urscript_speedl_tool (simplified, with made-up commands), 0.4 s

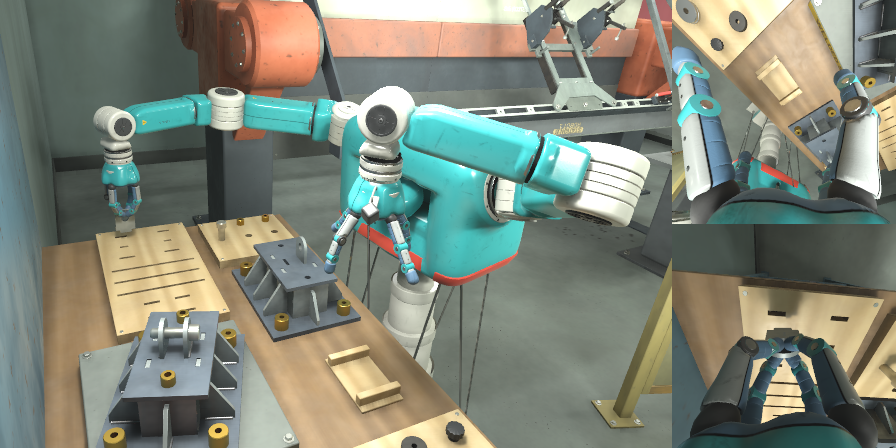R -469 543 1148, 0 100 0, 97 0 -23, 5, tips 0 -9 122, 9 0 123, 0 10 123, -9 0 122. L 77 377 695, -1 100 0, -82 -1 -57, 126, tips 0 71 123, 95 0 110, 0 -72 123, -90 0 114. Base. Camera 616, 3 43 90, 100 -7 0

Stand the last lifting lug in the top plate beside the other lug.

right: speedl(in_tool([-0.045, 0.199, -0.044, -0.01, 0.00, -0.68]), a=5)
right: rq_move(255)
right: set_thumb([0.000, 0.000, 0.000])
right: set_index([0.000, 0.000, 0.000])
right: set_middle([0.000, 0.000, 0.000])
right: set_ring([0.000, 0.000, 0.000])
left: speedl(in_tool([0.000, 0.000, 0.000, 0.00, 0.00, 0.00]), a=5)
left: rq_move(0)
left: set_thumb([0.000, 0.000, 0.000])
left: set_index([0.000, 0.000, 0.000])
left: set_middle([0.000, 0.000, 0.000])
left: set_ring([0.000, 0.000, 0.000])
set_base([0.000, 0.000, 0.000])
